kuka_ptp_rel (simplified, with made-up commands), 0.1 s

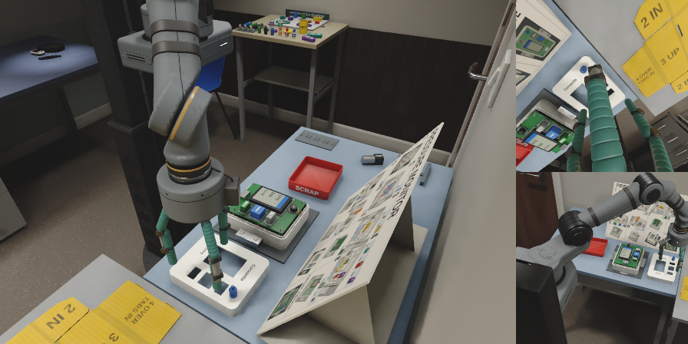R joints 26 25 62 75 -13 49 -63, 490 -426 82, 1 -1 -100, -1 -100 1, 101. Torso joints 866. Base. Camera 797 -723 588, -43 68 -60, 85 53 -1

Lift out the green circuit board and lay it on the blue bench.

PTP_REL {A1 -2.48, A2 1.50, A3 -2.53, A4 4.79, A5 0.78, A6 -2.63, A7 1.70}
GRIP(112.4)
